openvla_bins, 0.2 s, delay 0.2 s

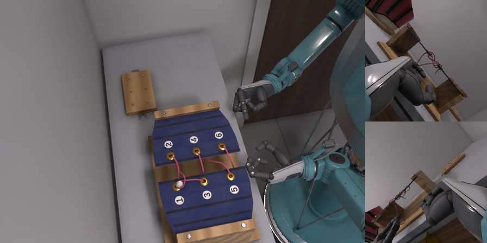R 177 -15 1013, -21 84 -50, -98 -17 13, 0, tips 21 44 80, 18 47 124, 6 44 74. L 176 78 940, -79 -56 25, 61 -69 40, 14, tips 17 -26 106, 17 -68 108, 6 -43 74. Base. Camera 1674, -3 -52 -85

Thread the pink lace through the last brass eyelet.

128 128 128 128 128 128 0 128 128 128 128 128 128 128 128 128 100 127 124 123 134 124 38 128 128 128 128 128 128 128 128 128 128 128 128
